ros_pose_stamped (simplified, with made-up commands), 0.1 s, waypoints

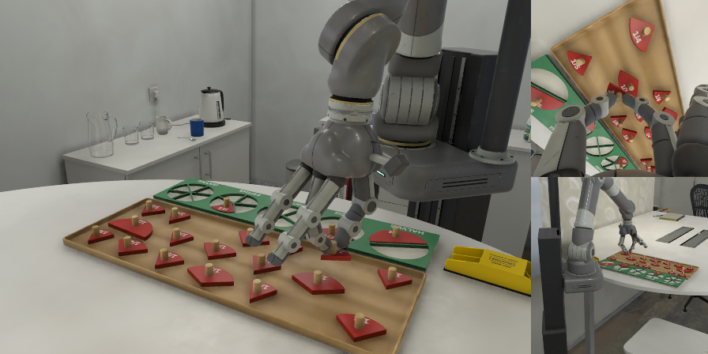R 404 368 79, 6 2 -100, 96 27 7, 9, tips 0 -18 176, 30 122 160, 0 15 178, -30 119 162. Base. Camera 666 904 393, -26 -90 -35, -96 27 1
pose: {position: {x: 0.4038, y: 0.3676, z: 0.0792}, orientation: {x: 0.602, y: 0.798, z: 0.028, w: 0.019}}
gripper: {position: 0.0094}
thumb: {thumb_x: 0.0000, thumb_y: -0.0180, thumb_z: 0.1761}
index: {index_x: 0.0303, index_y: 0.1217, index_z: 0.1598}
middle: {middle_x: 0.0000, middle_y: 0.0147, middle_z: 0.1780}
ring: {ring_x: -0.0303, ring_y: 0.1191, ring_z: 0.1617}
base: {forward: 0.0000, left: 0.0000, turn_left: 0.000}

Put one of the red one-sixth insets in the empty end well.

pose: {position: {x: 0.4429, y: 0.2897, z: 0.0791}, orientation: {x: 0.785, y: 0.619, z: 0.019, w: 0.027}}
gripper: {position: 0.0000}
thumb: {thumb_x: 0.0000, thumb_y: -0.0160, thumb_z: 0.1751}
index: {index_x: 0.0303, index_y: 0.1210, index_z: 0.1604}
middle: {middle_x: 0.0000, middle_y: 0.0128, middle_z: 0.1775}
ring: {ring_x: -0.0303, ring_y: 0.1199, ring_z: 0.1608}
